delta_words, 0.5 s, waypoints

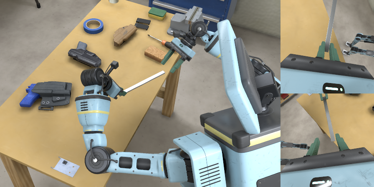R 166 1089 1142, -59 69 -43, -59 0 81, 53. L -36 1125 1015, 51 77 38, 59 0 -81, 15. Camera 1263, 3 75 67, 100 -4 0

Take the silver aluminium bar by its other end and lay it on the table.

R left 2 down 4 tipaway 0 close 3 L right 6 up 2 away 6 tipaway 0 close 15
